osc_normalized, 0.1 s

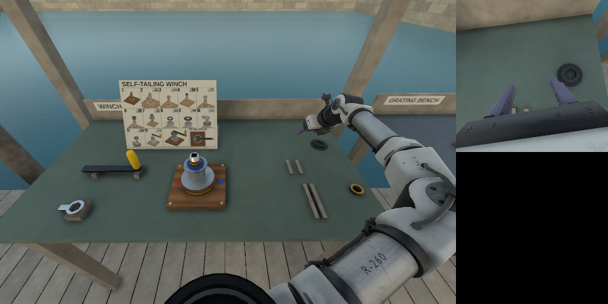R 839 -400 117, 57 6 -82, 9 -100 -1, 70. Base. Camera 253 -8 571, 73 -7 -68, -10 -99 0

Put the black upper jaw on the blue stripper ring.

[0.049, -0.150, -0.069, -0.004, 0.003, -0.152, -0.27, 0.000, 0.000, 0.000]
